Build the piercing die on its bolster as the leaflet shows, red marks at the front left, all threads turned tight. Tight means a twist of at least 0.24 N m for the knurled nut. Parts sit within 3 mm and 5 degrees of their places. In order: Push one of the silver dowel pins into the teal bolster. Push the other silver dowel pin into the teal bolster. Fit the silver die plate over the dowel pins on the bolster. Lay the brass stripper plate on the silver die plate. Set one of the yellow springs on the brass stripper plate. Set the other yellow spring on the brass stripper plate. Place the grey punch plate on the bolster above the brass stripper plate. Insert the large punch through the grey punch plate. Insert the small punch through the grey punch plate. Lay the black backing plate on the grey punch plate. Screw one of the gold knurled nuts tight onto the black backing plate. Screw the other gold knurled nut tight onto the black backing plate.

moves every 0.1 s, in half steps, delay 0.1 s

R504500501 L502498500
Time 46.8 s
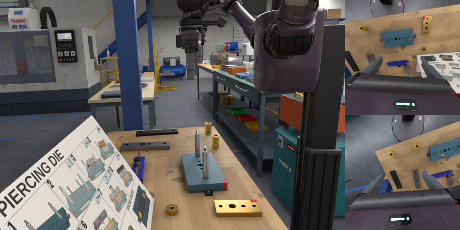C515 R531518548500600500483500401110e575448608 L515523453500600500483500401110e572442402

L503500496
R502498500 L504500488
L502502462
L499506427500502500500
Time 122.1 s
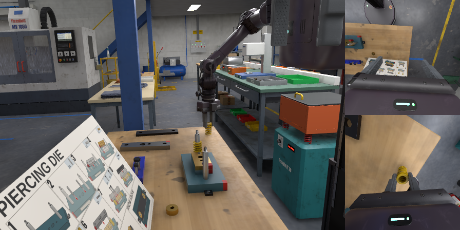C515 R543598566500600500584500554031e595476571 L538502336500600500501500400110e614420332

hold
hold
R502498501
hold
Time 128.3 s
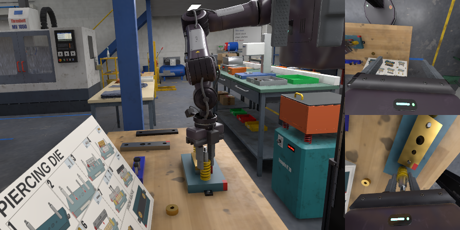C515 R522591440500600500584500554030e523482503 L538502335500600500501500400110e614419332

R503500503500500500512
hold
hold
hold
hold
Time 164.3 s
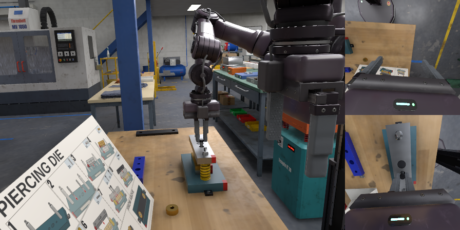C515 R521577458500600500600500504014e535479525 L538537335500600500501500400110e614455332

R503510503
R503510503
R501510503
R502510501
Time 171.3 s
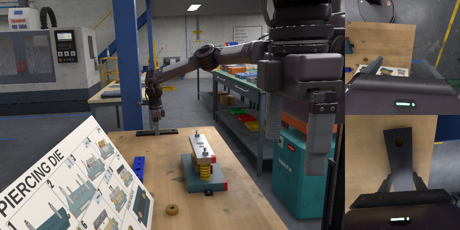C515 R478608578501600500494500600056e541513546 L538537336500600500501500400110e614455332

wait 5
R501488496
R502476494500498500500
R510444478499490502500
R521418457499480502500
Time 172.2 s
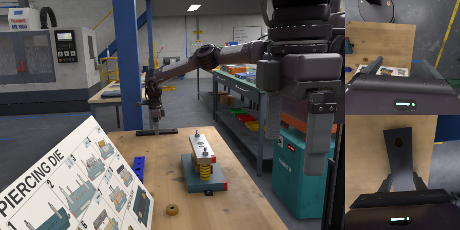C515 R477607578501600500493500600056e541512546 L538537336500600500501500400110e614455332

R533404425499470502500
R541414398500464500500
R544432384500460500500
R545450380500456500500
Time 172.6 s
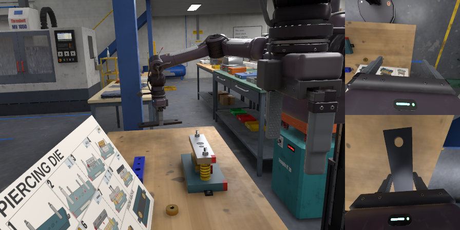C515 R483590563500600500472500596056e555500558 L538537336500600500501500400110e615455332

R544458380498454499500
R544460378498454499500e506478500
R549462377500452500500e497468492
R550462375500450500500e485466484
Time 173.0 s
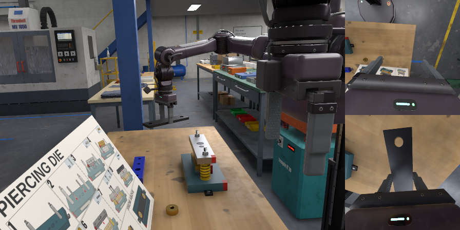C515 R493581537500600500441500580056e561496561 L538537336500600500501500400110e614455332

R550462375499452497500e475462476
R548464375499452497500e467460468
R547464377500452500500e464456461
R547464377500452500500e460446448
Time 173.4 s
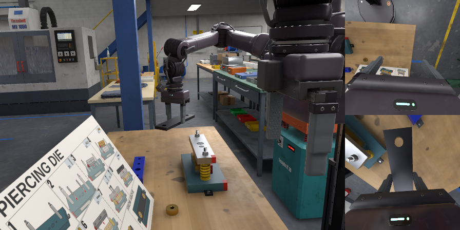C515 R503575510500600500415500553056e557489557 L538537336500600500501500400110e614455332

R549464377498454499500e456452441
R549468377498458499500e453460433
R549474375498460499500e448466423
R547484381498462499500e448474416
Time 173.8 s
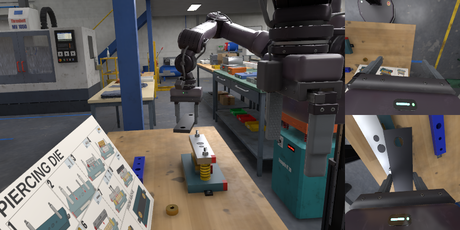C515 R513568483499600501402499520056e548479545 L538537336500600500501500400110e614455332

R537504407499470497500e455488427
R526520437498480499500e465502446
R514518469498490499500e478508468
R505506493498496499500e492504486
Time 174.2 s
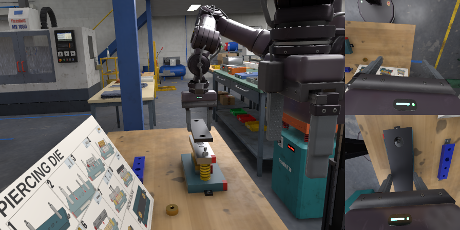C515 R521570463500600500400500497056e539476530 L538537335500600500501500400110e614455332

R502498501
R504494501500500500500
hold
hold
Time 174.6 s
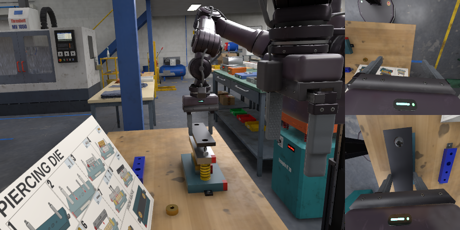C515 R521572462500600500400500495056e538476529 L538537336500600500501500400110e614455332

hold
hold
R502494505
hold
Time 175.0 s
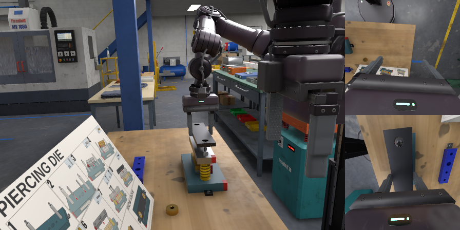C515 R521572461500600500400500495056e537476529 L538537335500600500501500400110e614455332

R503494503
hold
hold
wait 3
R503496503
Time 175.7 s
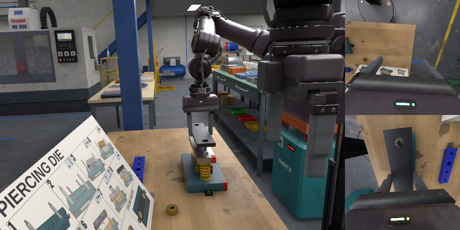C515 R521572462500600500400500495056e538476529 L538537335500600500501500400110e614455332

R503500503
R503506503
R504512501
R504512501
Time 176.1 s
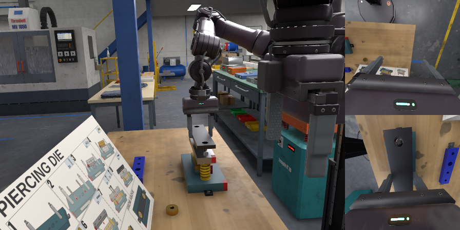C515 R521574462500600500400500495056e537477529 L538537335500600500501500400110e614455332

R504508501
R504510501
R503516503
R503512503
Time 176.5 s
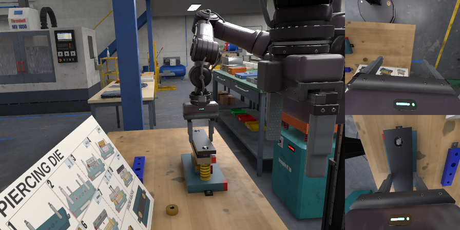C515 R521579462500600500400500495056e536479528 L538537335500600500501500400110e614455332

R501504503
R501498503
hold
hold
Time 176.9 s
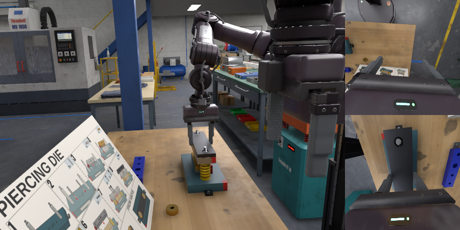C515 R521581462500600500400500495056e535481528 L538537335500600500501500400110e614455332

R501502503500500500511
hold
hold
hold
R504500501
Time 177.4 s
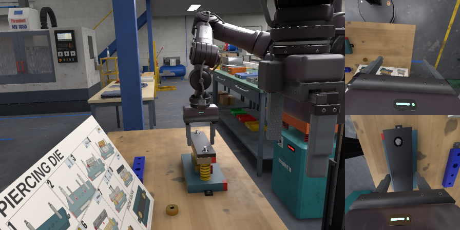C515 R521581462500600500400500495067e535481528 L538537335500600500501500400110e614455332

hold
hold
hold
hold
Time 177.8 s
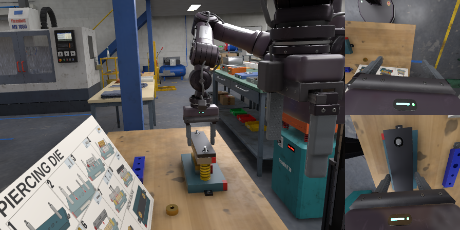C515 R521581462500600500400500495067e535481528 L538537335500600500501500400110e614455332

hold
R501492503
R502482501
R498462493
R492446482500500500487
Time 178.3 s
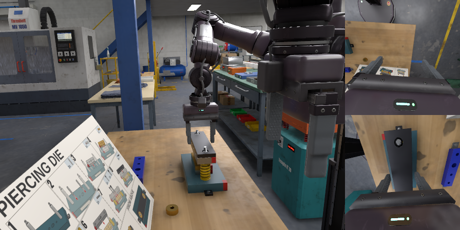C515 R521578462500600500400500495067e535480528 L538537335500600500501500400110e614455332

R479452454
R465468424e480478424
R455490404
R452510396
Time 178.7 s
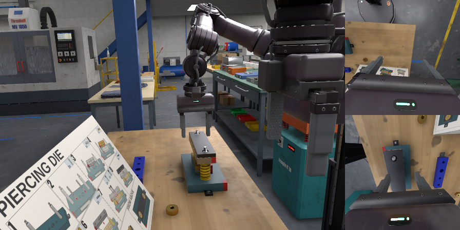C515 R515569449500600501400500496064e534475519 L538537336500600500501500400110e614455332

R452526396
R453536399
R456550406
R460564414
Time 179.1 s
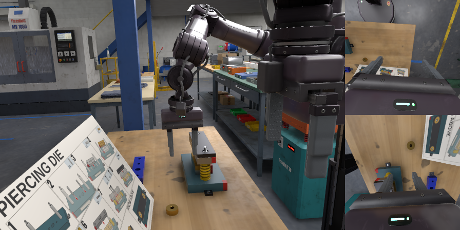C515 R504576425501600501400501496054e528479494 L538537335500600500501500400110e614455332

R466582431
R474594450
R487584473
R495562492
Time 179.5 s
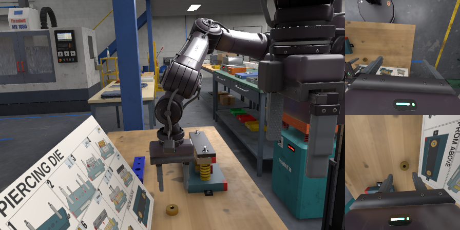C515 R497594410501600501400501495054e528493473 L538537335500600500501500400110e614455332

R499534502
R503514503
hold
hold
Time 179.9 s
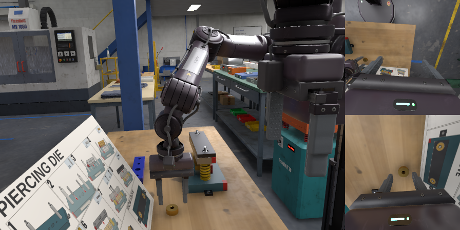C515 R496601410500600500400500495054e528499470 L538537335500600500501500400110e614455332

hold
hold
hold
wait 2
R500504500
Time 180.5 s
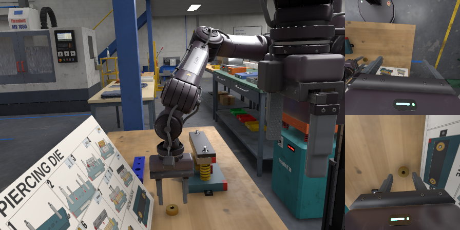C515 R496601410500600500400500495054e528499470 L538537335500600500501500400110e614455332

R498510499
R498520499e498532493
R498528499497500501460e500534496
R499522502497500501460e502520494
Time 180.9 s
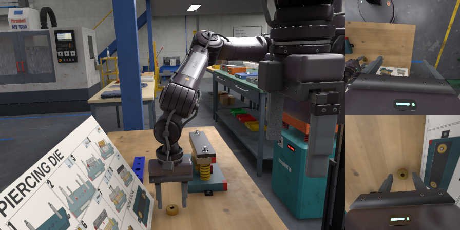C515 R496604409500600500400500495054e528502469 L538537335500600500501500400110e614455332

R501508503500500500460e504510491 Le494498498
R504502501
R506500502500500500460
hold
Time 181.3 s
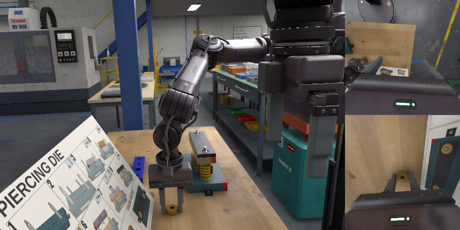C515 R496608409500600500400500496033e528505469 L538537335500600500501500400110e614455332

R501498503
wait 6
R503496503
hold
hold
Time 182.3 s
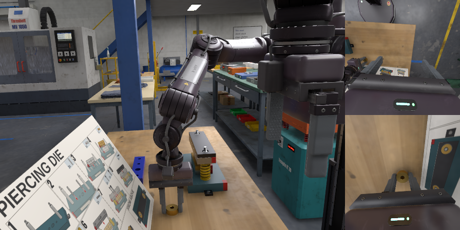C515 R496607409500600500400500495033e528505469 L538537335500600500501500400110e614455332

hold
R501490503
R503478503500496500500
R506446507500482500500
R508414512500466500500
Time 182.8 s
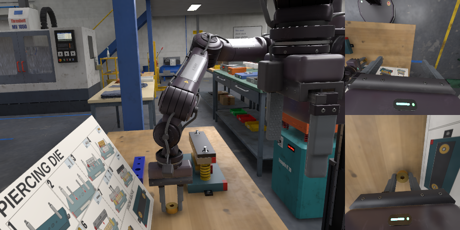C515 R495606409500600500400500495033e528503470 L538537335500600500501500400110e614455332

R520392525500450500500
R536388541500440500500
R553404563500434500500
R568426579501432498500
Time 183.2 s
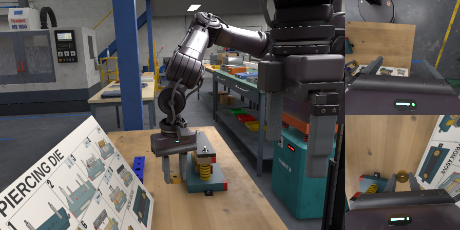C515 R498587413500600500406499465033e528485479 L538537335500600500501500400110e614455332

R578448592501432498500
R581468595503438499500
R569488582503452499500
R550502560501466498500
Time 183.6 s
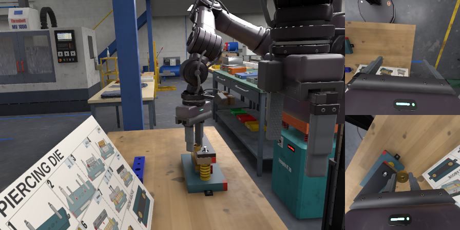C515 R516571433499600500440499420033e532471500 L538537335500600500501500400110e614455332

R528508532501482498500
R511508511500494500500
R503504503
hold
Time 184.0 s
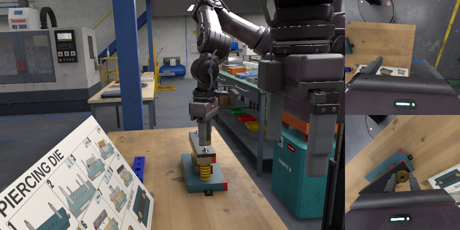C515 R522572441500600500454500411033e534469507 L538537335500600500501500400110e614455332

hold
hold
hold
hold
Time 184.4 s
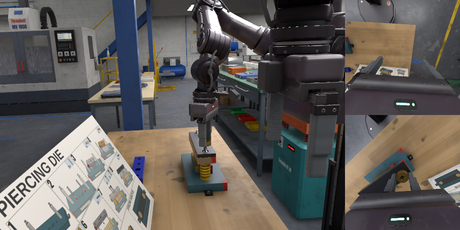C515 R522572441500600500454500411033e534469507 L538537335500600500501500400110e614455332

hold
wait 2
R504500501
hold
hold
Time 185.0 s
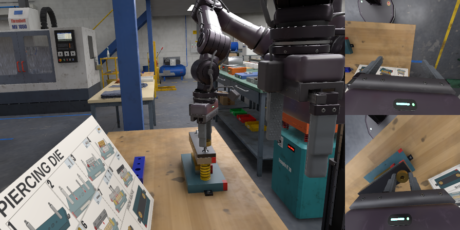C515 R522573441500600500454500411033e534469507 L538537335500600500501500400110e614455332

R501498503
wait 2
R501502503
R501504503
R502508501
R502508501
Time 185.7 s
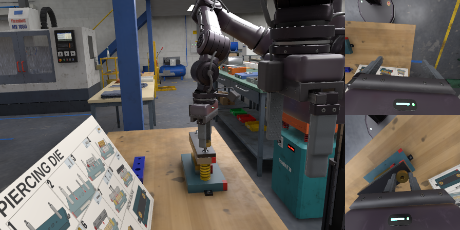C515 R522573441500600500454500411033e534470507 L538537335500600500501500400110e614455332

R503508503
R503510503
R501510503
hold
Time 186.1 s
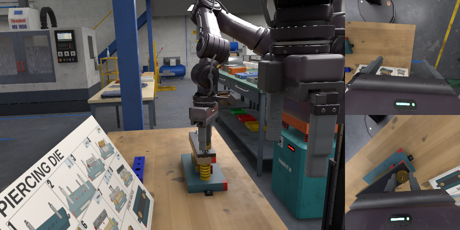C515 R522576441500600500454500411033e533471507 L538537335500600500501500400110e614455332

hold
R501502503500528500500
R501502503500560500500
R501502503500586500500
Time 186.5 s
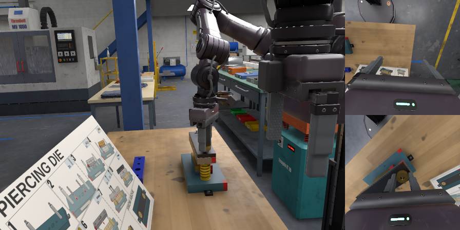C515 R522576441500600500446500416033e532472507 L538537335500600500501500400110e614455332

R501502503500604500500
R501502503500610500500e490524505
R501502503500612500500
R501502503500614500500
